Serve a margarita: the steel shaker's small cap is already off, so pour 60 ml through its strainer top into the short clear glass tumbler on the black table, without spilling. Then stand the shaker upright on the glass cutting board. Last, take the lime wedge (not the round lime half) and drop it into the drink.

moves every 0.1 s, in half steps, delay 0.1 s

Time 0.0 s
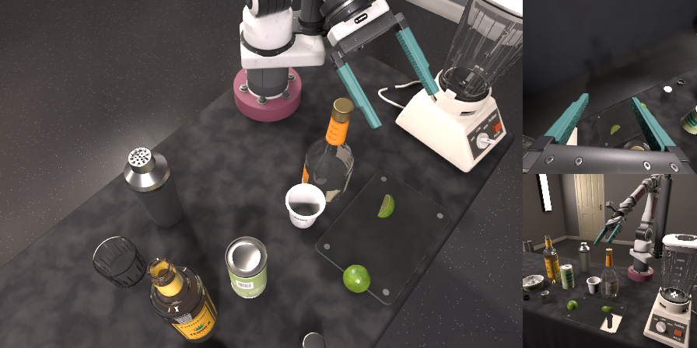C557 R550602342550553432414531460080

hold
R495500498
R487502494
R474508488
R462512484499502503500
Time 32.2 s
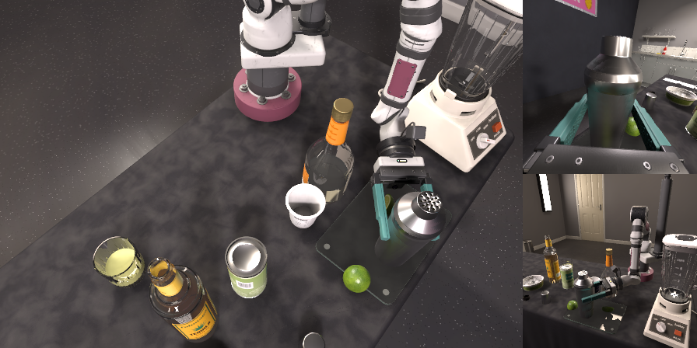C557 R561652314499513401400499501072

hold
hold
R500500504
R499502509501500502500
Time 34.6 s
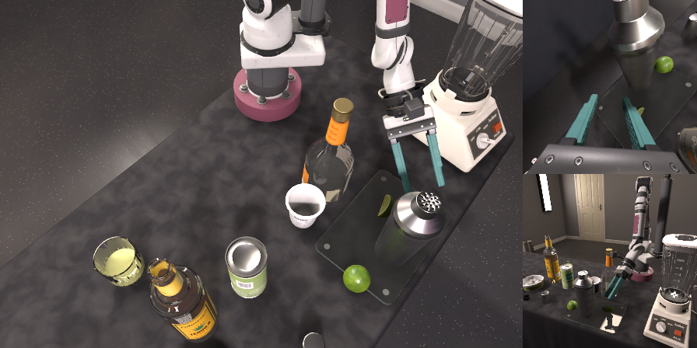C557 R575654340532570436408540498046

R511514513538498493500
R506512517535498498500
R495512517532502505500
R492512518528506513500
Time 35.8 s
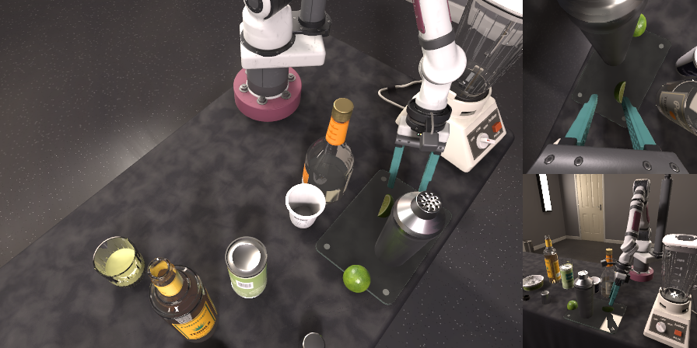C557 R568664345494594466408508538046

R484506504493510515500
R491504505493508511500
R495502504
hold
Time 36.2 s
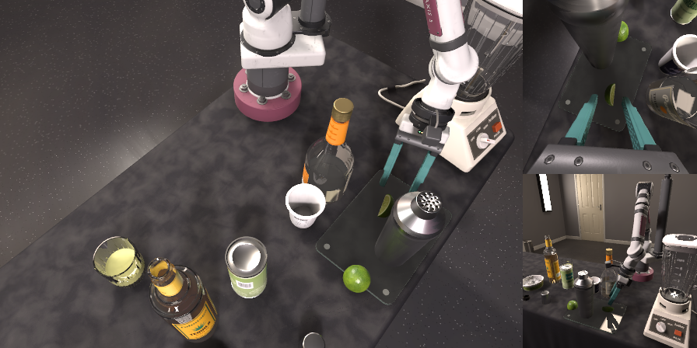C557 R565665346483591462410501543046

R498500501501500502500
R500500500
hold
hold
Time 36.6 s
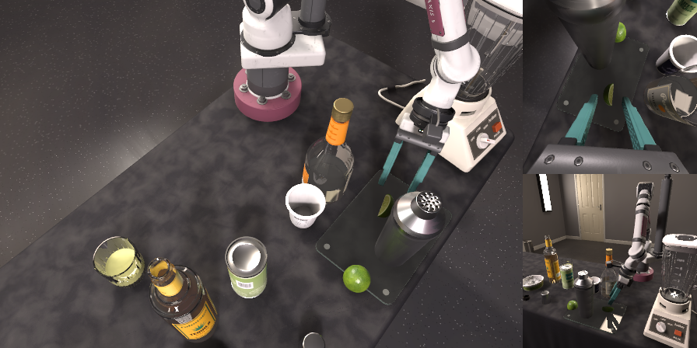C557 R565665346481590462410500544046

R500500500500500500497
R499506498
R499514496
R499524492500500500497
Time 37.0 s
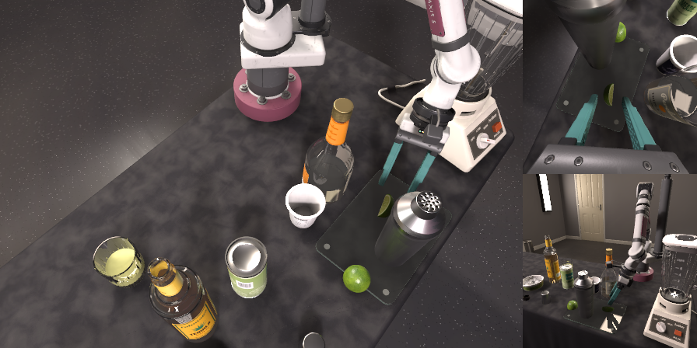C557 R565666346481590462410500544043

R498532490
R498540490
R498540490
R498532490
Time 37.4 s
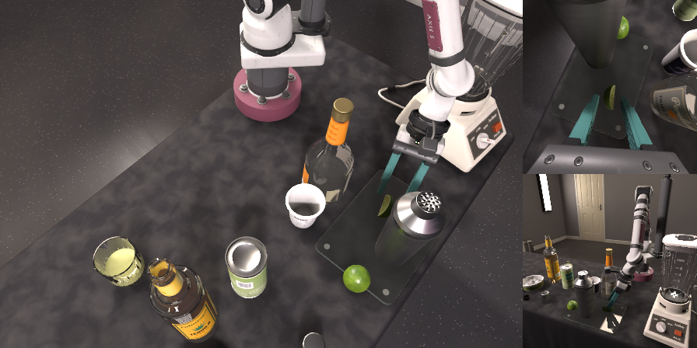C557 R564673344481590462410499544040

R497522492
R499514496
R499506498
hold
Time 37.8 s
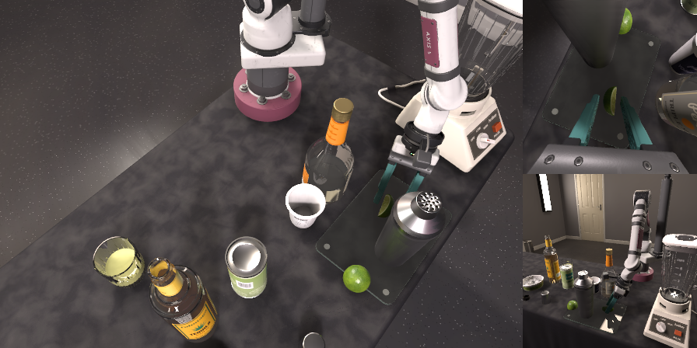C557 R564677343481590462410500544040

R500500500
hold
R500500500500500500497
R500500500500500500496
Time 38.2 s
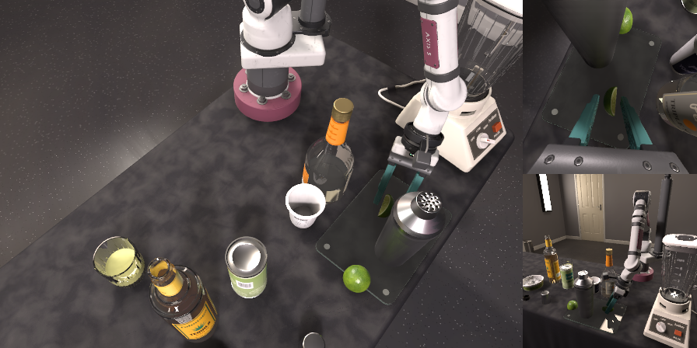C557 R564677342481590462410500544040

hold
R500500500500500500497
hold
R500500500500500500497
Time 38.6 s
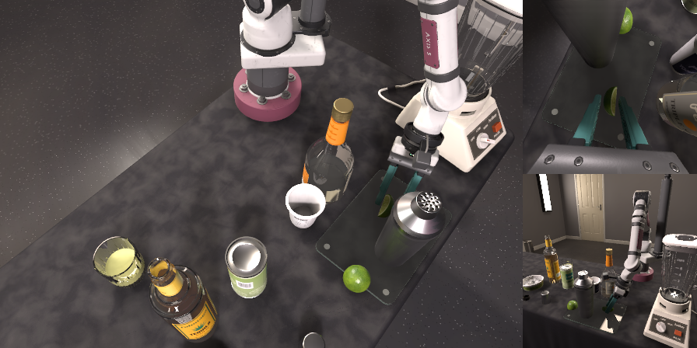C557 R564677342481590462410500544033

hold
R500500500500500500497
hold
R500500500500500500497
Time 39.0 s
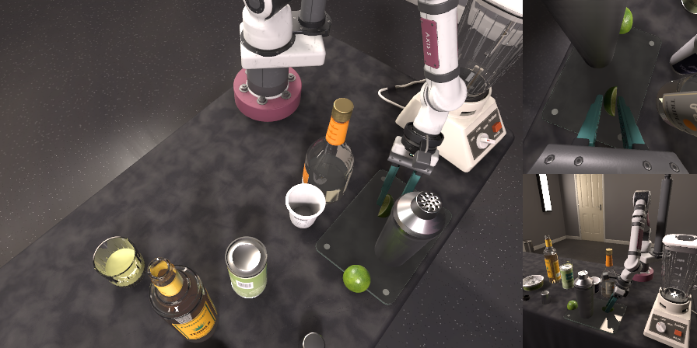C557 R564677342481590462410500544027

hold
R500500500500500500497
hold
hold
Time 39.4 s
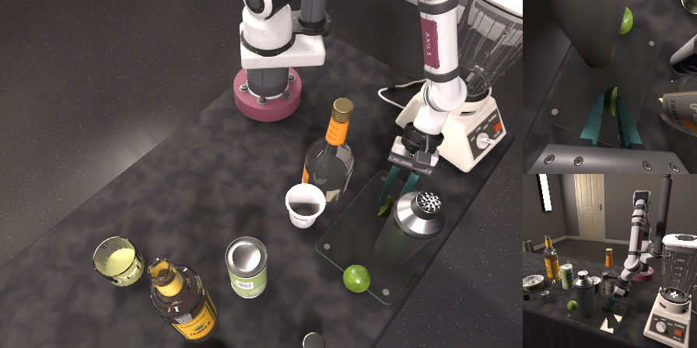C557 R564677342481590462410500544021

R500500500500500500497
R500496500
R500488500
R500476500
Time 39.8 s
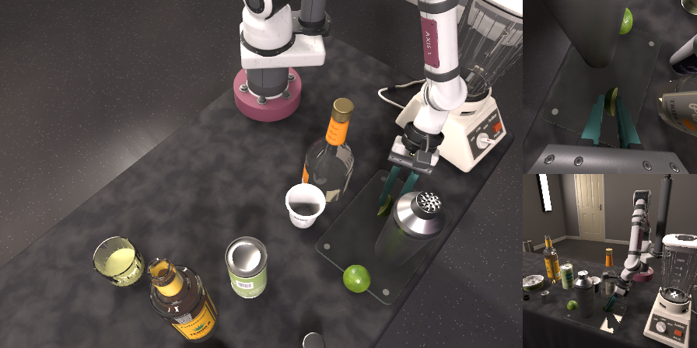C557 R564677342481590462410500544020

R500470500
R500470500
R500474500
R500482500
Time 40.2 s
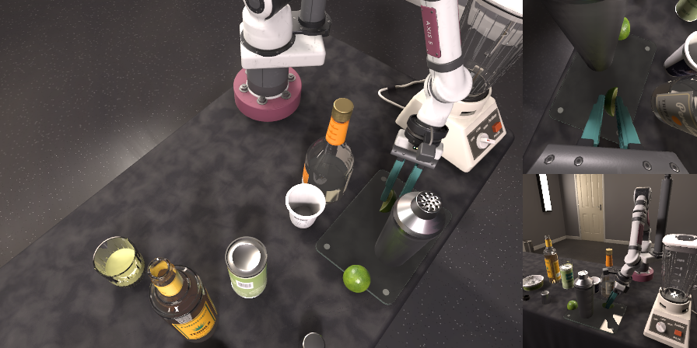C557 R564671342481590462410500544020

R500488500
hold
hold
hold
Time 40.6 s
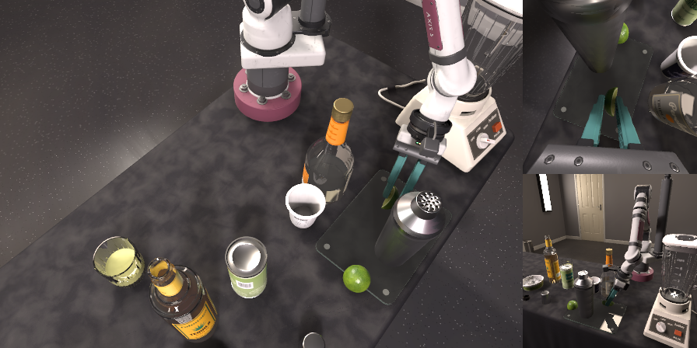C557 R564668343481590462410500544020

R498492501
R494480502
R488462507
R482446509503502501500
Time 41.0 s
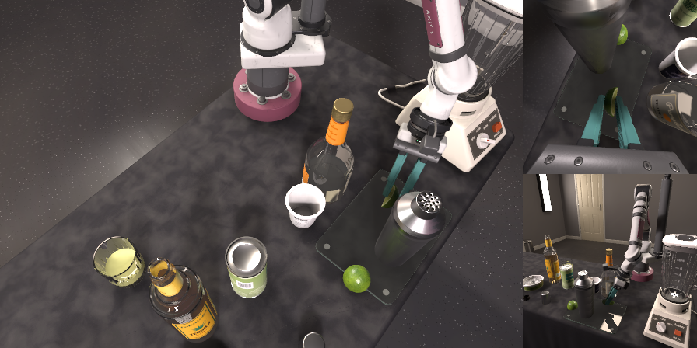C557 R563666343481590462410500544020

R473428508504506505500
R463416505505508507500
R452412496508508510500
R444414486509510514500
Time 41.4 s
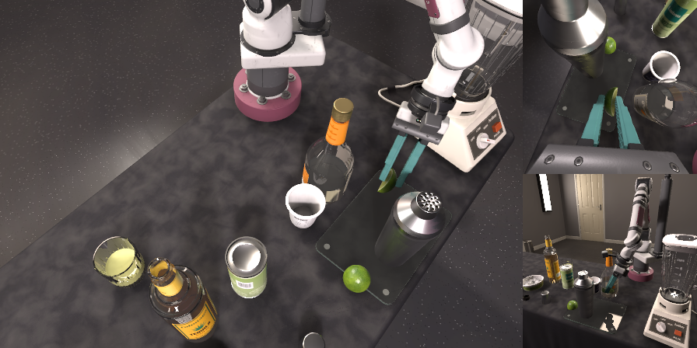C557 R558652344478591464412497547020

R435422475510514516500
R429432464510518516500
R420444455510522516500
R414456451508522516500
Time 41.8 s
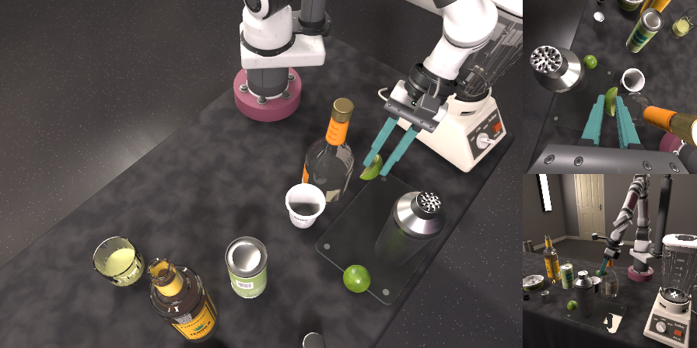C557 R545636340468591473417486554020

R408470453506522515500
R402482455502522512500
R399494458499520509500
R397504463494518507500
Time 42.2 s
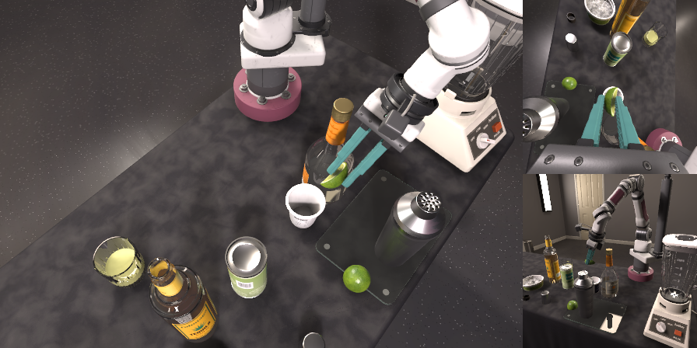C557 R527629330457589484428477565020

R395512470489516506500
R394518473487514505500
R394522477486512503500
R394524479485512501500
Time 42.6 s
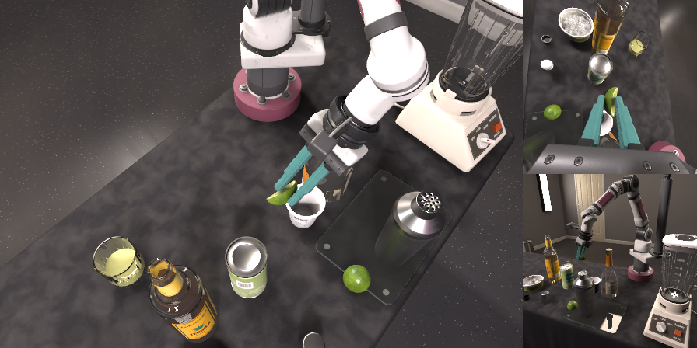C557 R502632323453587484437479575020

R395526481485510501500
R395526481485510501500
R395526481487510500500
R394526479488510502500
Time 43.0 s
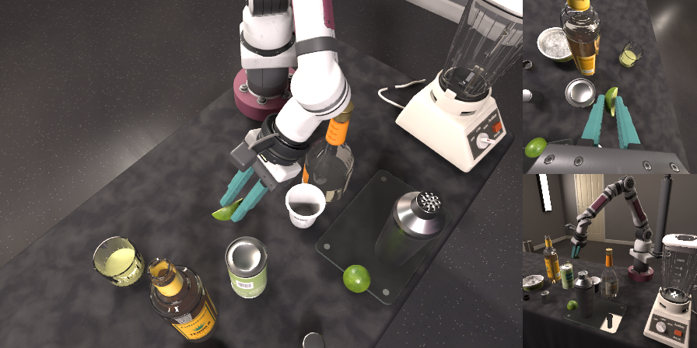C557 R483637319452585480443486581020

R394526477488510502500
R396526477490510502500
R396526477490510502500
R396528477490512502500
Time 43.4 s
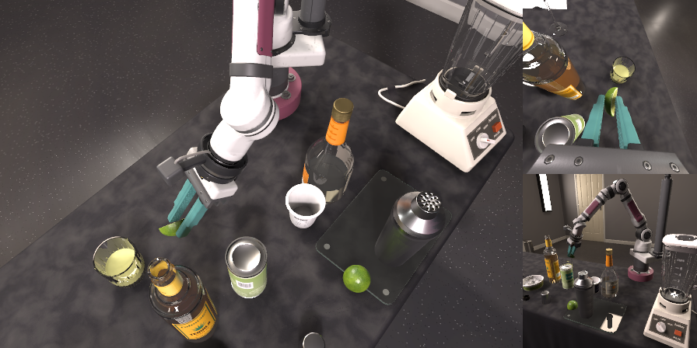C557 R462642315450584478449493586020

R403532480492512501500
R412534481492510501500
R431534485492508503500
R449534489494506502500
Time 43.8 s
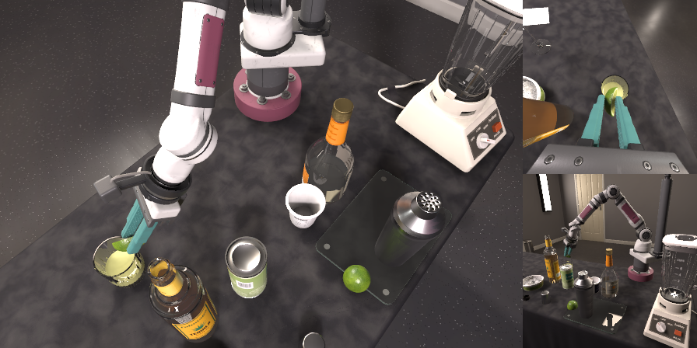C557 R442649311449583477456498590020

R468532493
R482528496498502501500
R493518498
R497510499
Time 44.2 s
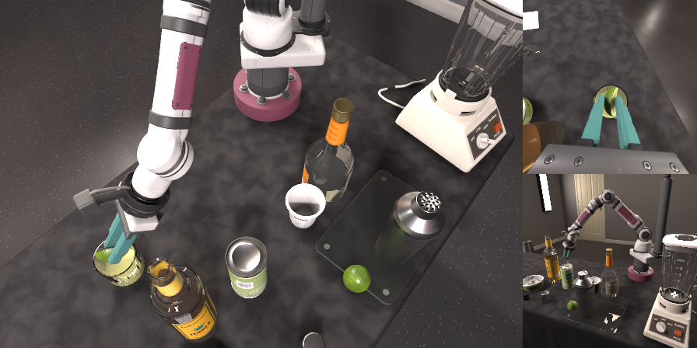C557 R434656309448582477459500591020

R500506500
hold
hold
hold
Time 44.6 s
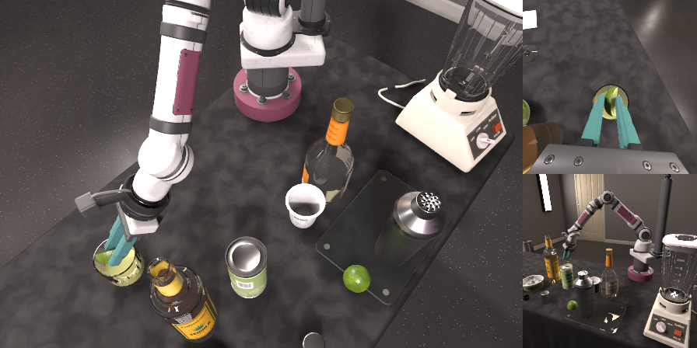C557 R434657309448582477459500591020

R500500500500500500518
hold
hold
hold
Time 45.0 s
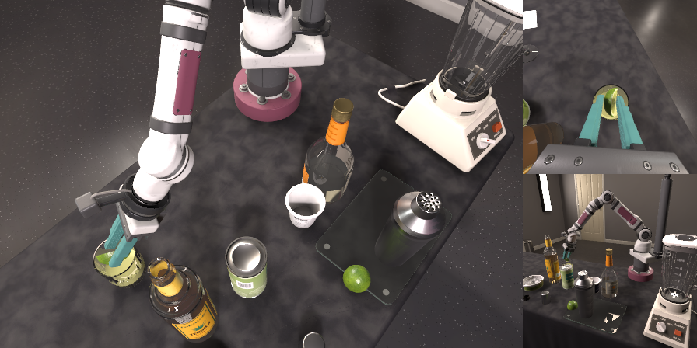C557 R434657309448582477459500591031

hold
hold
hold
hold
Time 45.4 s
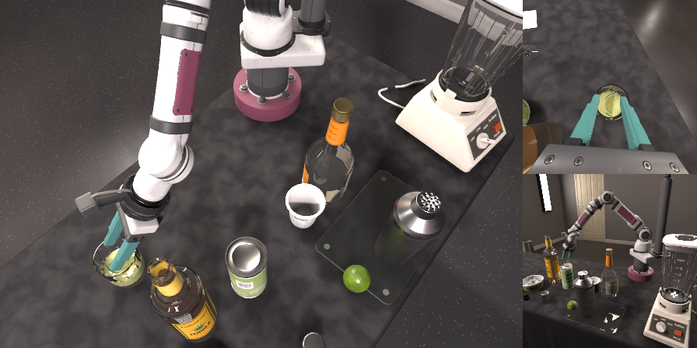C557 R434657309448582477459500591038

R502496499500500500512
R504490500
R508478504
R513464506
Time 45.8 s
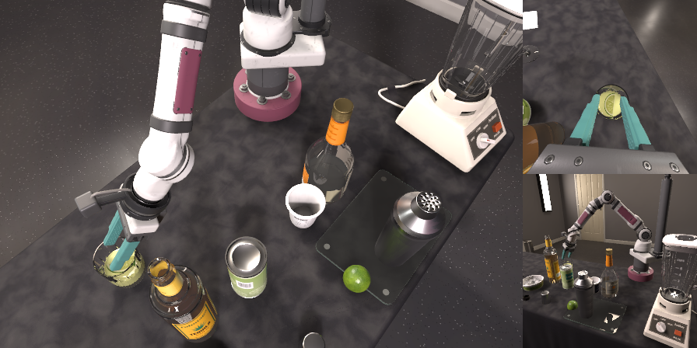C557 R434656309448582477459500591041

R516452509
R521444510
R521442510
R518448508
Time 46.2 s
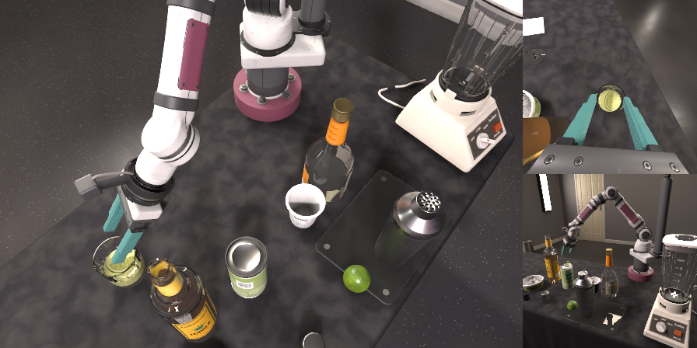C557 R438645311448582476459500591050

R515460505500500500500
R510472505
R505484502
hold
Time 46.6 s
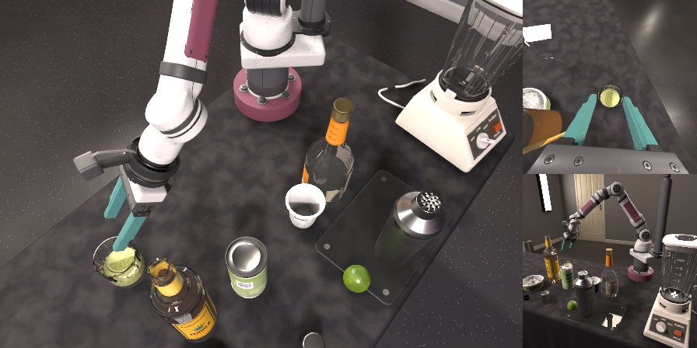C557 R441637312448582476459500591050

R500500500
hold
hold
hold
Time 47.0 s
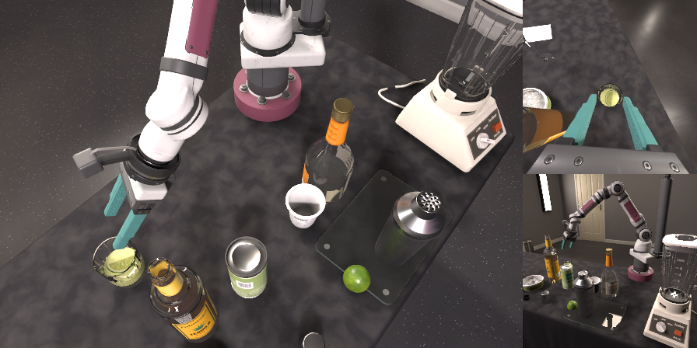C557 R441637312448582476459500591050

hold
hold
hold
hold
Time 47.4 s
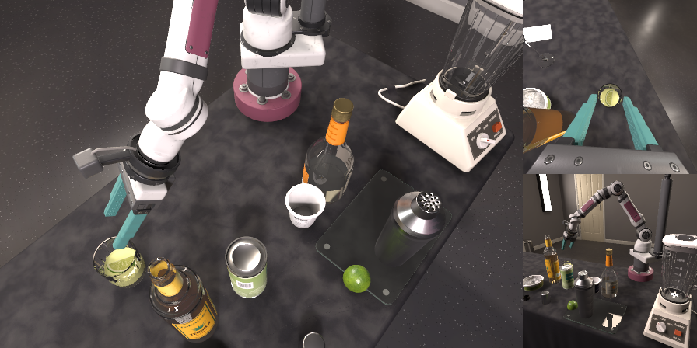C557 R441637312448582476459500591050

hold
hold
hold
hold
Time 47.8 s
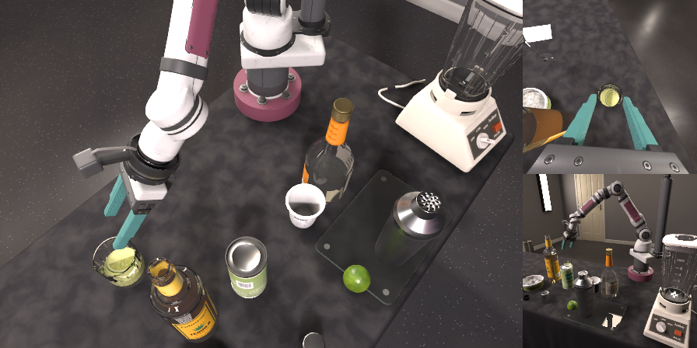C557 R441637312448582476459500591050

done
